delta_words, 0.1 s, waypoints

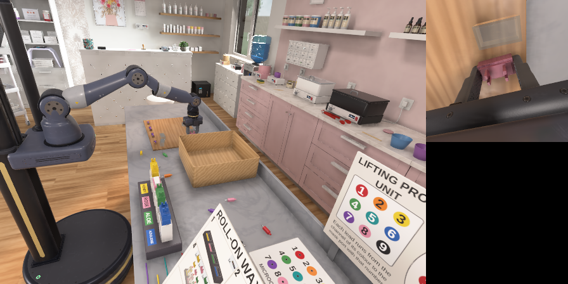R -86 621 1240, -1 100 0, 86 1 51, 49. Base. Camera 645, 3 47 88, 100 -7 0

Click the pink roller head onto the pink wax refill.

R up 14 ccw 1 close 11 B500500500
